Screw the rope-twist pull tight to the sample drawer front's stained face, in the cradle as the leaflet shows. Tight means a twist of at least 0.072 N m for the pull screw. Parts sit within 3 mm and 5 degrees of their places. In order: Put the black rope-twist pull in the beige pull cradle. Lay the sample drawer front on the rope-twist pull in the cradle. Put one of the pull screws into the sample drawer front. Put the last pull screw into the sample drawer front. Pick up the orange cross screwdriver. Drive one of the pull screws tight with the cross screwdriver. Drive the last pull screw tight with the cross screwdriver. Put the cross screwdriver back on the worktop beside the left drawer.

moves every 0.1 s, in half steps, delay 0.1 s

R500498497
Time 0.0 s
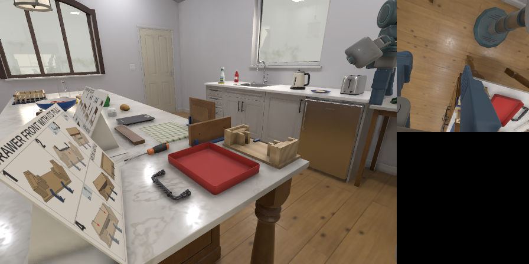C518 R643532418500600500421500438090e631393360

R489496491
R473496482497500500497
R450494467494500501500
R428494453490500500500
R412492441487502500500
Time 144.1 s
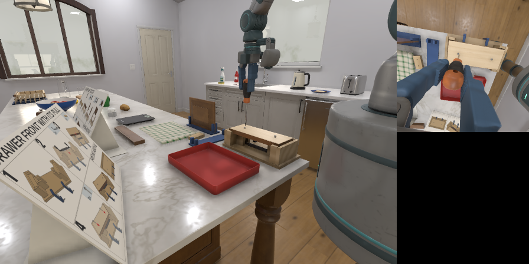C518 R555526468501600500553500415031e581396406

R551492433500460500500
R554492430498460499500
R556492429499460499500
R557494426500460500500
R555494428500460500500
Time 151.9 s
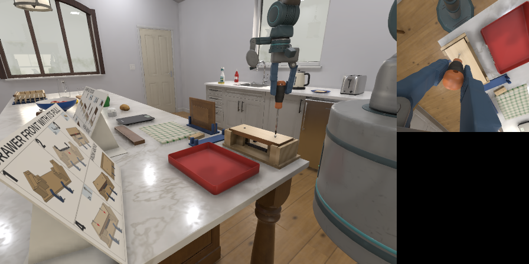C518 R570526443500600500400500506031e590386391

R507496484498384502500
R510498486498384501500
R511498483500382500500
R511498486500382500500
R514496489500382500500
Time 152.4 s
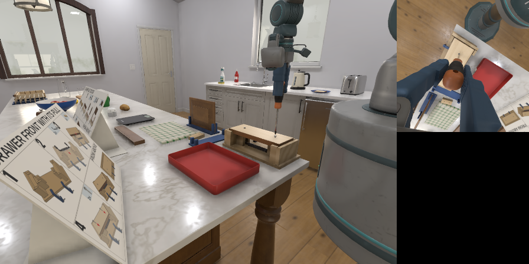C518 R572526440500600500446500416031e591385388

R517496494500382500500
R515498496500382500500
R516498499500384500500
R516498503500384500500
R515496506500382500500
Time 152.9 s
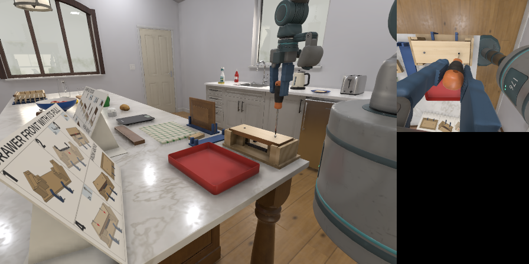C518 R576526439500600499547499411031e593384388

R508496506501390498500
R507498502503430500500
R503498498503472501500
hold
hold
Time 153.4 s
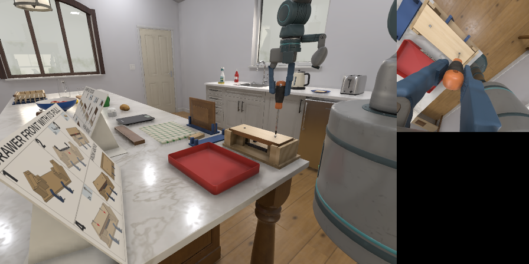C518 R578526440500600501590500457031e594384388

R497498499
R500500504498498501500
R502506504
R499512498500508500500
R494510492502548499500
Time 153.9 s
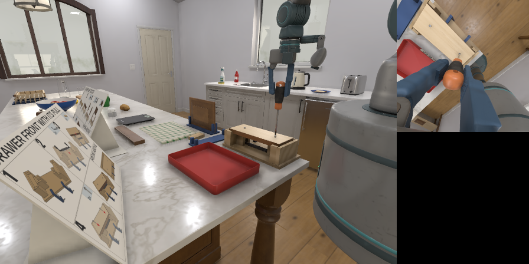C518 R578528441500600500590500457031e593385389

R488502486502592499500
R486500490500616500500
R483500491500620500500
R483500494502620501500
R486500497501620503500
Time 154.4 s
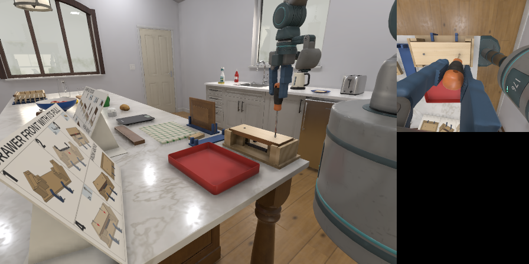C518 R575528440502600500526499403031e592385390

R484500502502620502500
R486500507500618502500
R487500506502618501500
R490500510503620501500
R492500512503620500500
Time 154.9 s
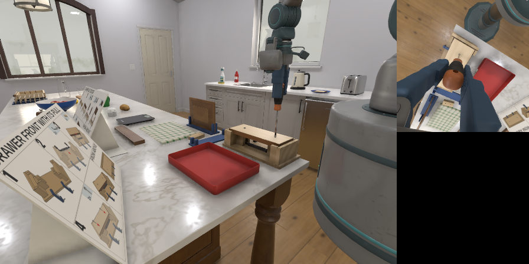C518 R571528441501600499427500431031e590386391

R496500515502620501500
R501500513504620502500
R503500513504620501500
R508500514502620500500
R511500512502620500500
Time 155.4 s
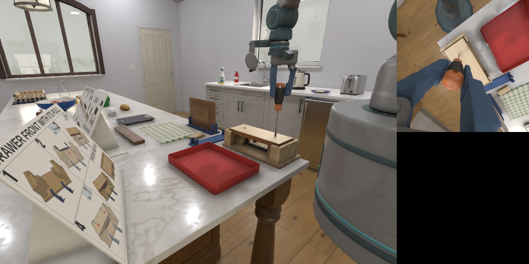C518 R571528445500600499405501532031e590387393

R513500509502620499500
R518500504503620500500
R518500500503620500500
R517500498501620498500
R516500494501620498500
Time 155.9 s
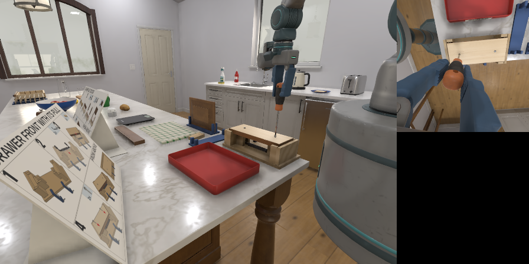C518 R574528447499600500484500599031e592387394

R514502493500612498500
R509500494500570498500
R505500496499528498500
hold
hold
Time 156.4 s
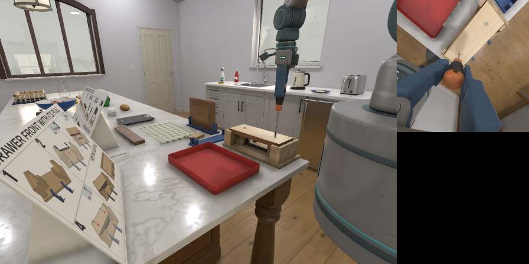C518 R577528447499600500547500589031e593387394

R499492494502488499500
R499486498500472500500
R492486502499438498500
R487494501500404500500
R483498499500386500500
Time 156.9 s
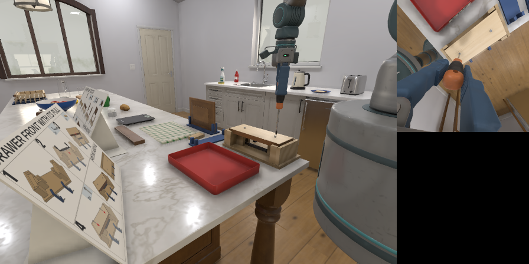C518 R576527447500600500517500599031e593386392

R485498493500384502500
R485496490500384502500
R485496488499382502500
R487496487499382502500
R490498485499382501500
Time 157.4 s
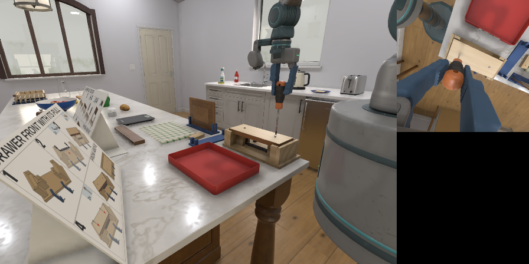C518 R572527446500600500422500563031e591386392

R491498479500382500500
R495498481500382500500
R499496480500382500500
R505496484498384502500
R511496484499384502500
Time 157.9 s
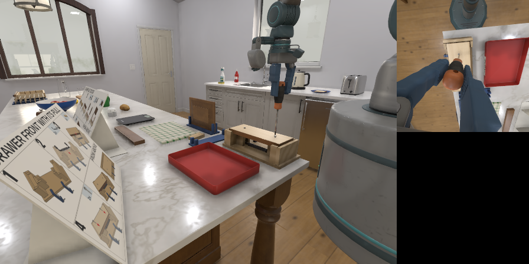C518 R570527441500600500407500463031e590385390

R511498483500382500500
R511498486500382500500
R514498489500382500500
R517498494500382500500
R516496498500382500500
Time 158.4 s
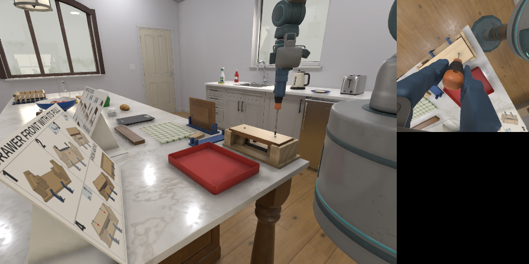C518 R573527439500600500487500401031e592384388

R514496500500382498500
R512498502500382498500
R513498505500382500500
R514498505502390501500
R510496505501428501500
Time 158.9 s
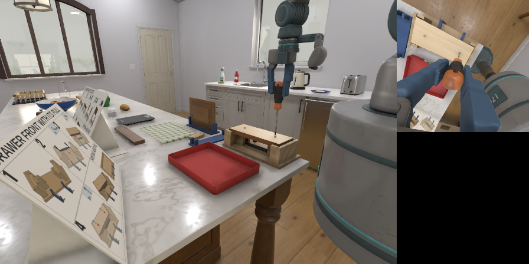C518 R577527440501600499580499440031e593384388

hold
hold
R498498496
R498498496500498500500
hold
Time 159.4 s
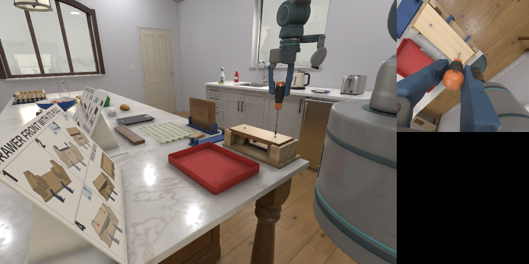C518 R578527441500600500591500458031e593384389

R501498497
R503498501
R501502502
R500508500
R498510496500526500500
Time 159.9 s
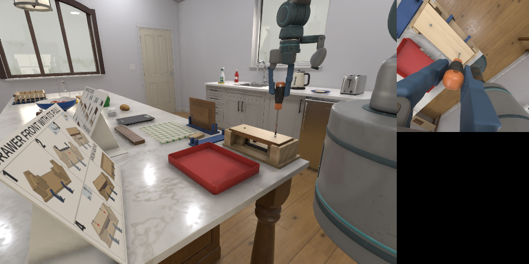C518 R578527441500600500591500459031e593385389

R493506490500572500500
R487502484502606499500
R483502488502620499500
R482502493500622500500
R483502498499622502500
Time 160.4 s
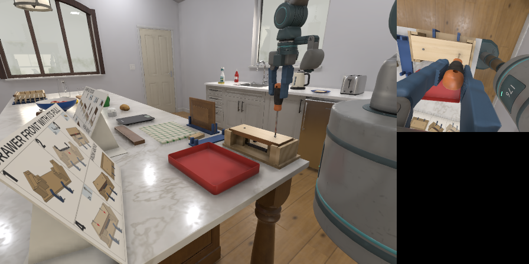C518 R575528439501600500538500407031e592385389

R486502498501620502500
R486502501502620502500
R486502504502620502500
R488502509501622502500
R492502513501622502500
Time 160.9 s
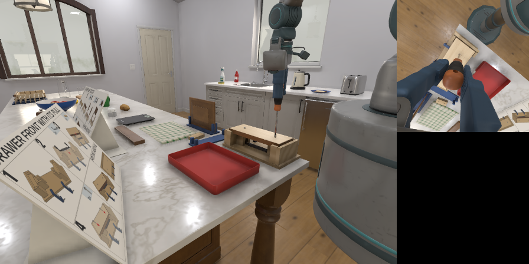C518 R571528440501600500436500423031e590386390

R495502514501622501500
R498502515502620501500
R502502511504620501500
R507502511504622500500
R509502513502622500500
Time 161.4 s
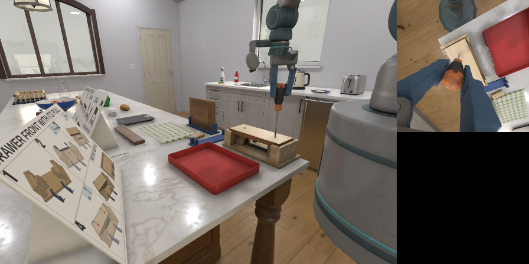C518 R571529444500600499402500520031e590387393

R511502509502622499500
R514502508502622499500
R517502503501622499500
R516502501501620498500
R519502497501620498500
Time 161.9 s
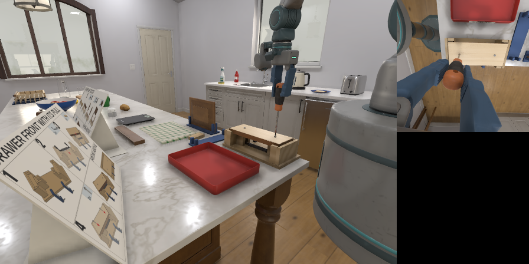C518 R574529447499600499472500596031e591387394

R518502491502622498500
R512502489502596498500
R507502494499550498500
hold
hold
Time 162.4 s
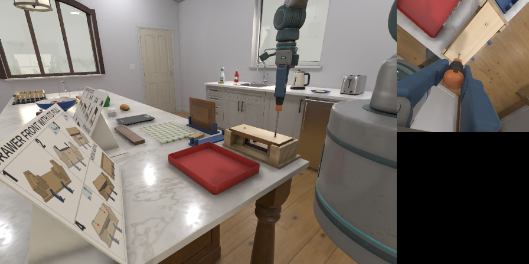C518 R577529447499600500546500589031e592387394

hold
R500494496502490499500
R498488496502474499500
R494488501500438500500
R488492498500404500500
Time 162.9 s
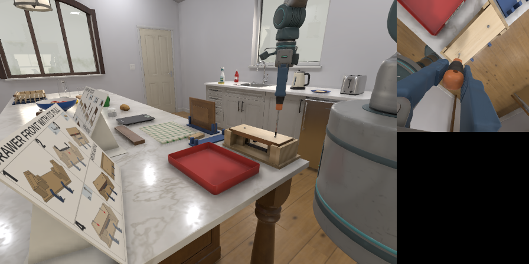C518 R576527447500600500534500594031e593386393

R482496497500386500500
R482496495500384500500
R485496492500384502500
R486498486499384502500
R488498485499382502500
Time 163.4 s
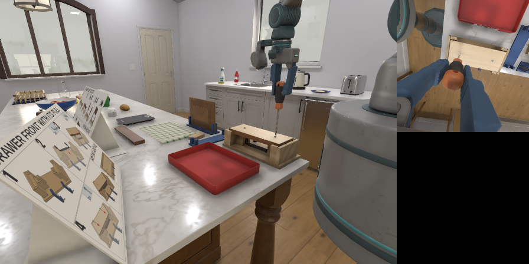C518 R572527446500600500438500578031e591386392

R490498482500382500500
R493496483498382501500
R495496483498382501500
R499498480500384500500
R503498480500384500500
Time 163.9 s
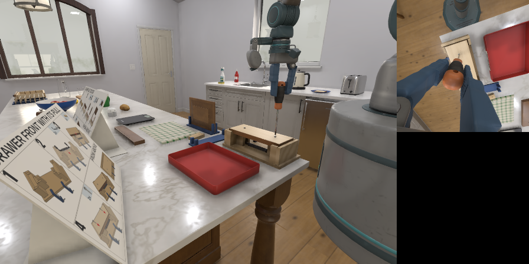C518 R570527442500600499401500484031e590386391

R508496484499382502500
R512496486499382502500
R513498487500382500500
R515498490500382500500
R513498494499382498500
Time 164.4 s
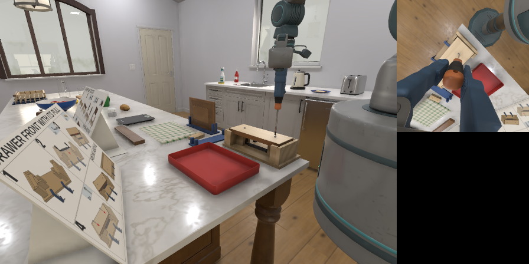C518 R573527439500600500466500406031e591385388

R517498496500382500500
R516498499500382500500
R516496503500382500500
R512496507500382500500
R513498506502390501500
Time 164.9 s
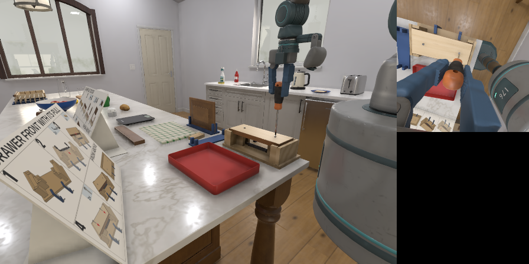C518 R576527439500600499566499425031e593384388

R507498502503430500500
R502498499502472499500
hold
hold
hold
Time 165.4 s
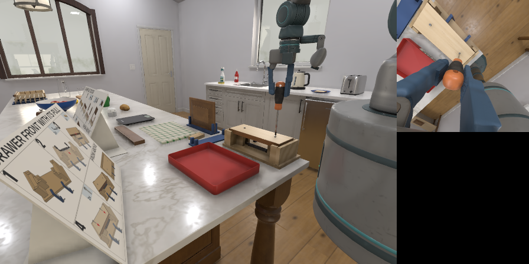C518 R577527441501600500591499458031e593384389

R500496496
R501496497
R500498500
R501502502
R500508500
R502508495501524502500
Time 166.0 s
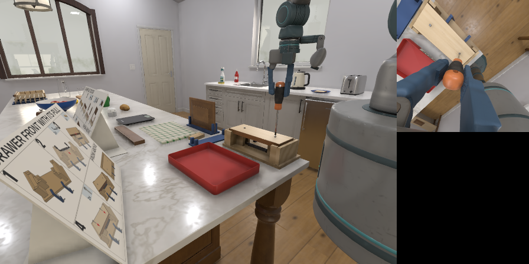C518 R577527441501600500591499458031e593385389

R498504490501570502500
R489500488500606500500
R483500491499620498500
R482502490500620500500
R481502497500620500500
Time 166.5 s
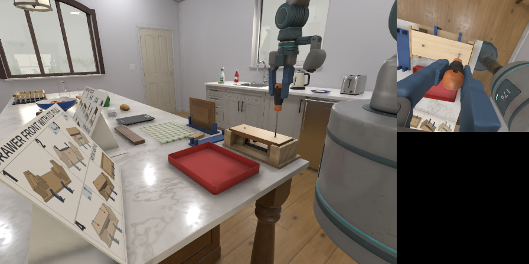C518 R576529440501600500547500412031e592385390

R486502498501620502500
R486502503500620502500
R487502504502620502500
R488502509501620502500
R491502511501620502500
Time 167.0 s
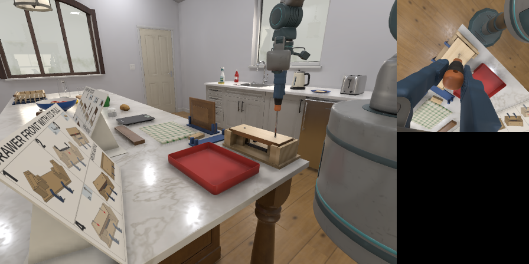C518 R572529440501600500444500417031e590386390

R495502514501620501500
R499502513502620501500
R502502513502620501500
R507502513502620500500
R509502511502620500500
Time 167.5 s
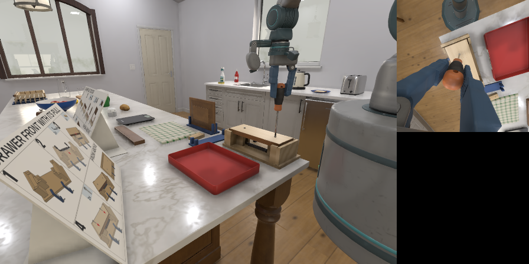C518 R571529444500600499400500510031e590387393

R512502511502620499500
R514502508502620499500
R517502503501620499500
R517502500501620498500
R519502497501620498500
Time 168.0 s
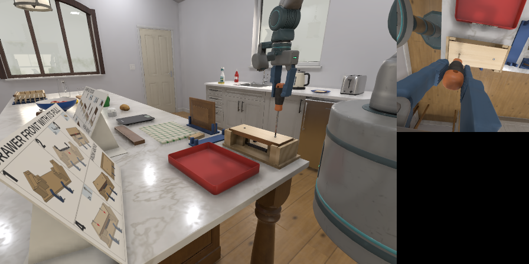C518 R573529447499600499462500592031e591387394

R517502493500620498500
R512502489502594498500
R506502492501548498500
R503502497499514498500
hold
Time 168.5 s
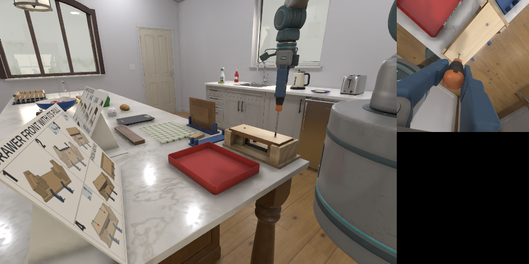C518 R577529446499600501545500589031e593387393

hold
R500494496502488499500
R498488496502472499500
R492486502499438498500
R487492501500404500500
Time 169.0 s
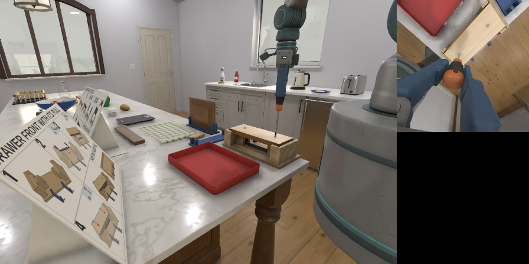C518 R577528447499600500538500593031e593386393

R483496498500386500500
R484498493500384502500
R485496490500384502500
R485498488499384502500
R487498487499384502500
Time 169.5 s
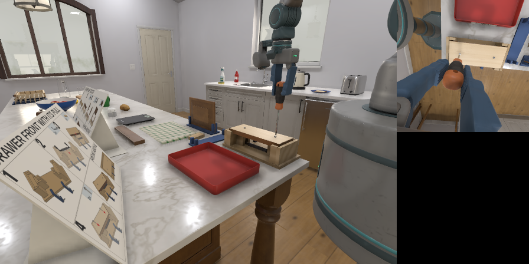C518 R573527446500600500446500584031e591386393

R490498485499382501500
R491496479500382500500
R496496480500382500500
R499498480500384500500
R505498484498384502500
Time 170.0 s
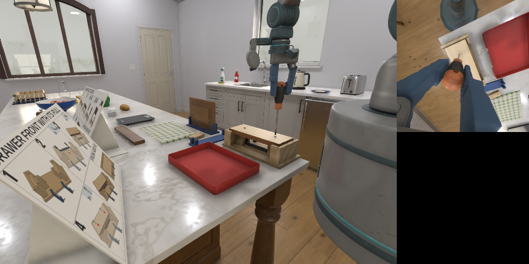C518 R570527443500600500400500494031e590386391

R509496484499382502500
R510496485500382500500
R513498487500382500500
R514498489500382500500
R516498492500382500500
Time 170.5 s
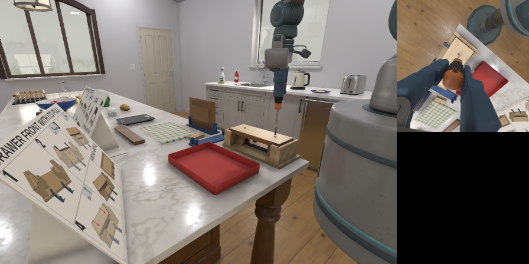C518 R572527439500600500456500410031e591385389

R517496496500382500500
R516496499500384500500
R514498503500384500500
R511498505501382498500
R508498506501390498500
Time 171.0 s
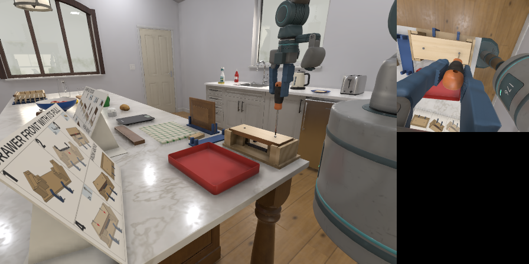C518 R576527439500600499557500418031e593384388

R506496506500430500500
R506498501501472502500
hold
hold
hold
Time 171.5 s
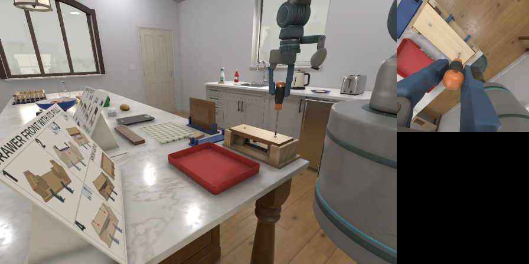C518 R578527441500600500591500458031e593385389

R500500500500498500500
R500504500
R499508498500508500500
R495506494500548500500
R491502487500592500500
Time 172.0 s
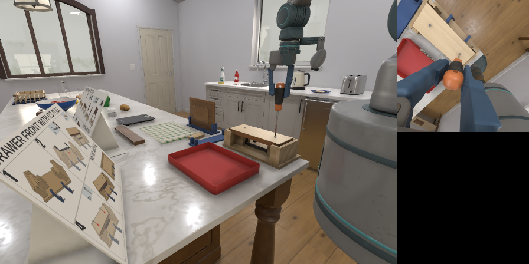C518 R578528441500600500590500457031e593385390

R487500487500616500500
R485502490500620500500
R483502493500620500500
R482502497500620500500
R484502501500620502500
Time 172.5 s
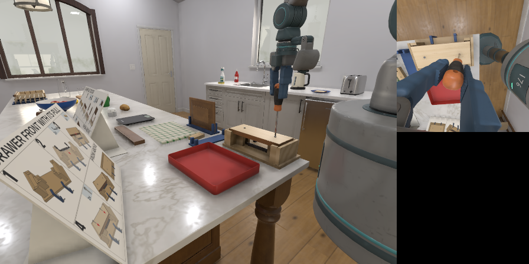C518 R574529439501600500517500401031e591385390

R486502505500620502500
R488502510501622502500
R490502512501622502500
R495502512501620502500
R499502512503620502500
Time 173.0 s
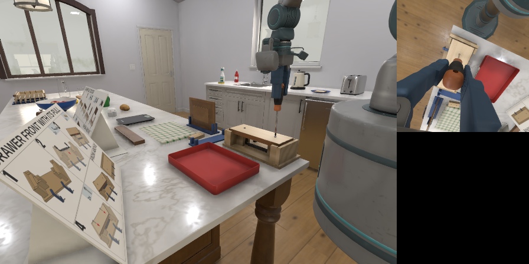C518 R571529441501600499420500440031e590386392

R500502513502620501500
R505502513502620500500
R508502512502620500500
R510502510502620500500
R514502507502620499500
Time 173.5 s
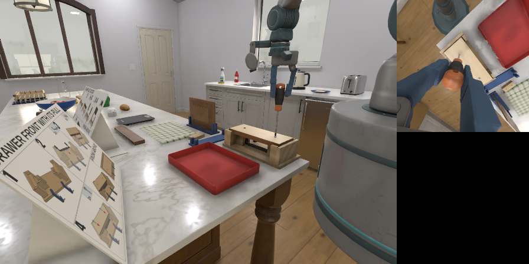C518 R571529445499600499409500542031e590387394

R515502503502622499500
R517502501501622498500
R516502499499620497500
R516502494501620498500
R516502491500612498500
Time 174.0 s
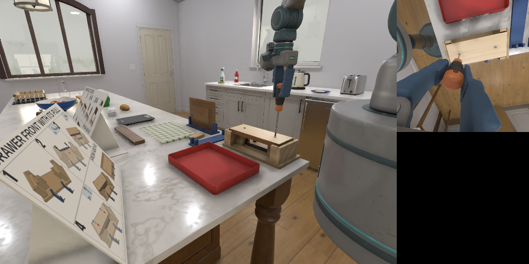C518 R575529447499600500495500600031e592387394

R511502492500572498500
R504502494499528498500
hold
hold
R503494496500490500500
